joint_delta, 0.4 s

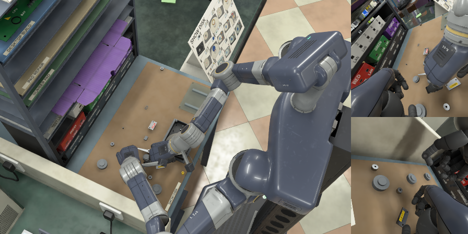R joints 3 44 -87 88 13 -69 51, 400 128 908, 5 -7 -100, 80 60 0, 29, tips 16 16 107, 16 78 107, 6 44 74, -10 40 66, -22 39 60. L joints 63 86 -113 100 94 -32 -19, 469 199 984, 0 0 -100, -64 77 0, 21, tips 17 -21 107, 17 -72 108, 6 -44 74, -10 -41 66, -22 -39 59. Torso joints 693. Base. Camera 129 654 2359, 18 -45 -88, -91 -42 3

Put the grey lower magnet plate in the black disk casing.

R503479489473479530504501t500499501i500500500m500500500r500500500l501500499 L500500500500500500500501t500499500i500500500m500500500r500500500l500500500 B500500500
